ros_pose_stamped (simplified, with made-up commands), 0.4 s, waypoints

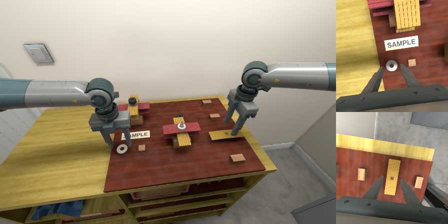R 514 -348 86, 0 0 -100, -100 0 0, 61. L 498 142 68, 0 0 -100, 0 -100 0, 62. Base. Camera 138 -13 558, 73 -10 -67, -13 -99 0
right_pose: {position: {x: 0.5139, y: -0.3482, z: 0.0856}, orientation: {x: -0.707, y: 0.707, z: 0.003, w: 0.000}}
right_gripper: {position: 0.0610}
left_pose: {position: {x: 0.4983, y: 0.1421, z: 0.0678}, orientation: {x: -1.000, y: 0.000, z: 0.000, w: 0.002}}
left_gripper: {position: 0.0616}
base: {forward: 0.0000, left: 0.0000, turn_left: 0.000}

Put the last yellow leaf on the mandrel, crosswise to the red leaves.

right_pose: {position: {x: 0.5134, y: -0.3637, z: 0.0711}, orientation: {x: -0.707, y: 0.707, z: 0.000, w: -0.002}}
left_pose: {position: {x: 0.4983, y: 0.1424, z: 0.0677}, orientation: {x: -1.000, y: 0.000, z: 0.000, w: 0.002}}
base: {forward: 0.0001, left: 0.0001, turn_left: 0.000}
